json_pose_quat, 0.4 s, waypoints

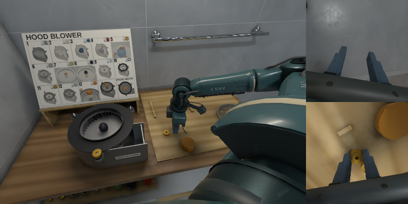R 334 -379 838, 1 0 -100, -74 68 0, 24. L -144 375 396, -42 -10 -90, -75 59 29, 41. Base. Head -40 40. Camera 95 -54 1314, 59 -49 -64, -64 -77 0
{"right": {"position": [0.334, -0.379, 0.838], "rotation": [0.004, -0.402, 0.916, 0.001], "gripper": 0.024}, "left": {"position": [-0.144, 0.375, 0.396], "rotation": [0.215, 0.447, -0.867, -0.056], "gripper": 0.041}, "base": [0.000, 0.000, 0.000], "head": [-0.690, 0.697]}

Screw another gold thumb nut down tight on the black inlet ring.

{"right": {"position": [0.406, -0.324, 0.932], "rotation": [0.004, -0.609, 0.793, 0.001], "gripper": 0.014}}
